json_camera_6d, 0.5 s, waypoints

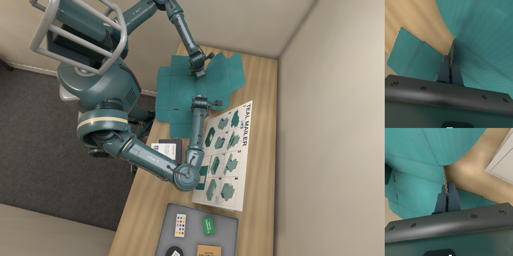R 43 -105 941, 4 -4 100, 37 93 2, 2. L 35 -321 1035, 6 -2 100, 35 94 -1, 2. Base. Camera 1655, 4 -40 -92
{"right": {"position": [0.043, -0.105, 0.941], "rotation": [0.927, -0.370, -0.056, 0.372, 0.928, 0.023], "gripper": 0.002}, "left": {"position": [0.035, -0.321, 1.035], "rotation": [0.933, -0.354, -0.066, 0.354, 0.935, -0.008], "gripper": 0.002}, "base": [0.000, 0.000, 0.000]}

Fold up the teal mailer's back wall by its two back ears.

{"right": {"position": [0.039, -0.122, 0.945], "rotation": [0.989, -0.095, -0.110, 0.047, 0.926, -0.374], "gripper": 0.000}, "left": {"position": [0.033, -0.339, 1.041], "rotation": [0.988, -0.044, -0.148, -0.029, 0.889, -0.456], "gripper": 0.000}, "base": [0.000, 0.000, 0.000]}
